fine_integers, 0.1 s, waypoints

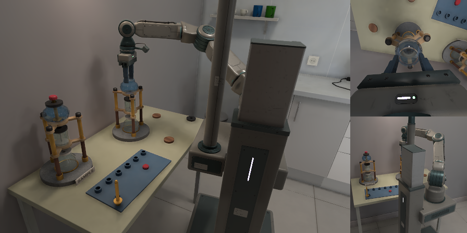R 117 584 293, 0 0 -100, -99 -12 0, 55. Base. Camera -848 70 622, 86 25 -44, 30 -95 4
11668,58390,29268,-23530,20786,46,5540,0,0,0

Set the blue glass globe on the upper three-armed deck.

11665,58423,29244,-23458,20900,7,6940,0,1,-10
